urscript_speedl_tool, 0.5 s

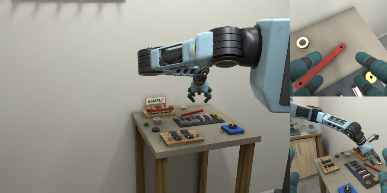R 577 151 884, -97 7 22, 22 0 98, 112, tips 19 -66 131, 19 66 131, -19 66 131, -19 -66 131. L 277 368 1168, 18 79 59, 97 -4 -25, 43, tips 19 30 131, 19 -30 131, -19 -30 131, -19 30 131. Base. Camera 468, -1 29 96, 100 2 0

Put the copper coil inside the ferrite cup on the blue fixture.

speedl(in_tool([0.000, 0.000, 0.000, 0.00, 0.00, 0.00]), a=5) # right
rq_move(0) # right
set_thumb([0.000, 0.000, 0.000]) # right
set_index([0.000, 0.000, 0.000]) # right
set_middle([0.000, 0.000, 0.000]) # right
set_ring([0.000, 0.000, 0.000]) # right
speedl(in_tool([0.088, -0.115, 0.092, 0.44, -0.06, -0.54]), a=5) # left
rq_move(155) # left
set_thumb([0.000, 0.000, 0.000]) # left
set_index([0.000, 0.000, 0.000]) # left
set_middle([0.000, 0.000, 0.000]) # left
set_ring([0.000, 0.000, 0.000]) # left
set_base([0.000, 0.000, 0.000])
